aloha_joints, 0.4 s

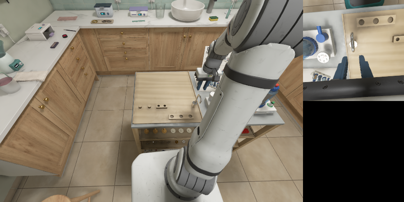R joints 25 14 118 0 48 -21, 455 -181 185, 0 0 -100, 7 100 0, 25. Torso joints 499. Base. Camera -2 143 703, 60 -6 -80, -10 -100 0
[0.431, 0.249, 2.054, 0.003, 0.845, -0.366, 0.23, 0.499, 0.000, 0.000, 0.000]

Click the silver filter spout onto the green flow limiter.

[0.432, 0.305, 2.099, 0.005, 0.739, -0.348, 0.23, 0.499, 0.000, 0.000, 0.000]
